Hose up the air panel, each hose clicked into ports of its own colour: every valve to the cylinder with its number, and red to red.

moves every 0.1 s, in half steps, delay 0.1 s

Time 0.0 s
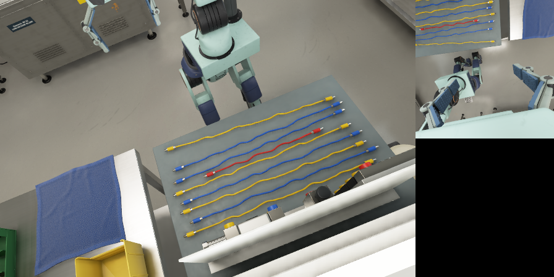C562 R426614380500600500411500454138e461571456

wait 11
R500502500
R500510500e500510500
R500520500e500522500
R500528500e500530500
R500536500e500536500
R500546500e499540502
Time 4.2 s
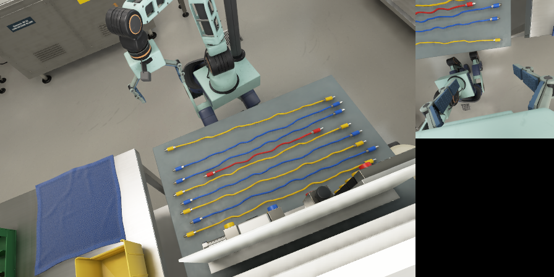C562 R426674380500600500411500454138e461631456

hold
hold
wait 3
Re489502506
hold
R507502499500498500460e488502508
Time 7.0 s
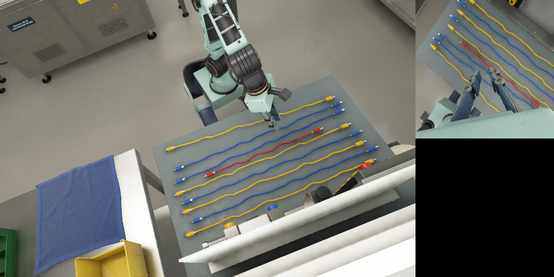C562 R520696351530595492474500403025e472631441

R602522466496474488500
R600522467496474488500
R600522465498474488500
R600524465500474489500
R600524465498476488500
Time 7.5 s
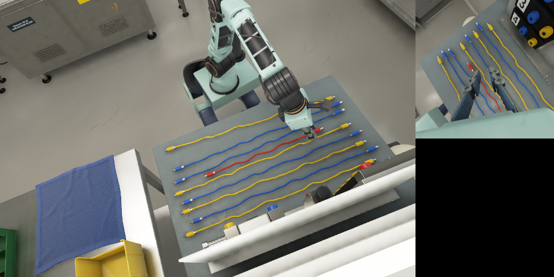C562 R548702343540591500499501400025e487636424

R598522466499476487500
R600522465501474487500
R597524464502476490500
R587526466501480492500
R575528470499484491500
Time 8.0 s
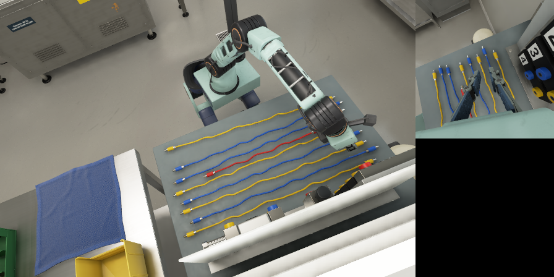C562 R576708333547587512523501403025e503651403

R561532471501488492500
R547532476
R532530481499498497500
R519522486
R507512492
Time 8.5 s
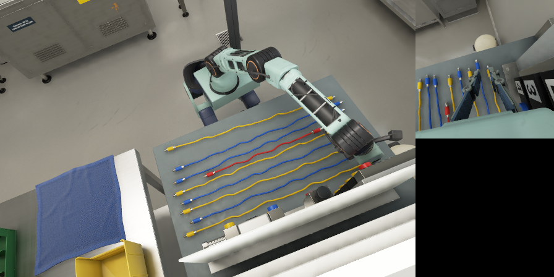C562 R591717327550585518533501406025e512669389

hold
R500498500
hold
hold
R499508497502500494500
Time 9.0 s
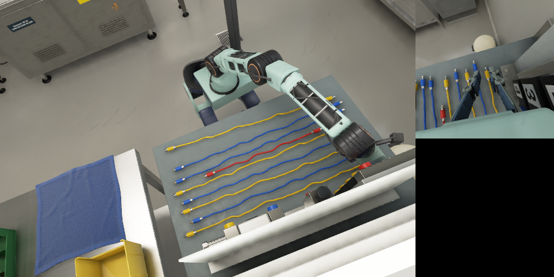C562 R592718326550585517533500406025e512670388

R499516497505500487500
R499524497508500481500
R500526500507500477500
R499530497507500477500e481492494
R499530497507498477500e485500490
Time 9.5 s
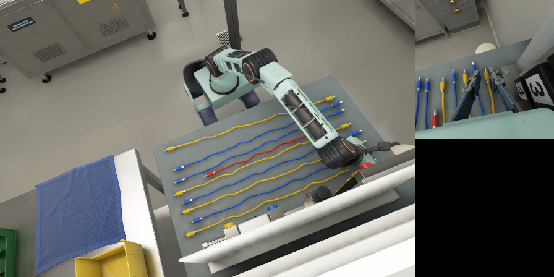C562 R592724325562575522533500405025e508667388

R499532497507498483500
R498526499505500487500
R500518500504500491500
R498514499502500494500
hold
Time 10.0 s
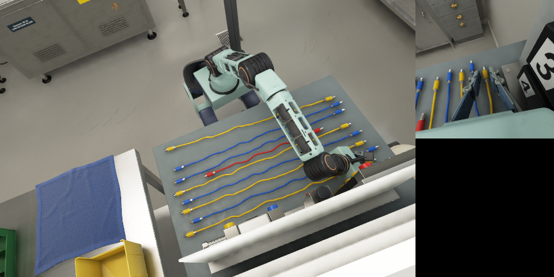C562 R592731325572565526533500406025e504668385

hold
hold
R502502501
R502506501499500497500
R501510503
R500510500
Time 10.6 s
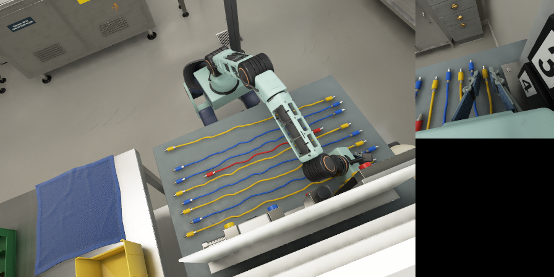C562 R592732325572564526533500406025e504668385

R500510500
R500500500
hold
hold
hold
